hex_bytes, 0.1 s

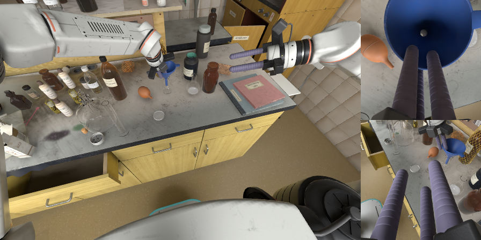R 172 284 415, -89 38 24, -13 -72 69, 37. L -92 459 603, 9 89 45, 96 -19 19, 17. Camera 628, 0 82 57, 100 0 0

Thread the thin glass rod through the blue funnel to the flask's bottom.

7F87FC7F8800800800D71809800784800800800E5D
